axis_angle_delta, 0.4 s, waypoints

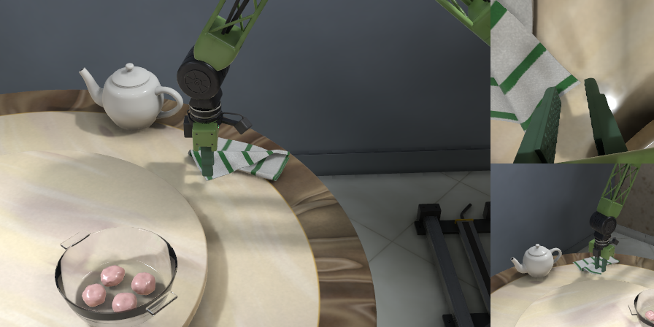R 849 20 24, 0 2 -100, -20 98 2, 28. Camera 466 1324 1089, 18 -77 -61, -98 -22 -1

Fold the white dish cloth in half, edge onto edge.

position: 0.3 0.1 -0.3; rotation: -0.69 -0.17 0.71 0.8
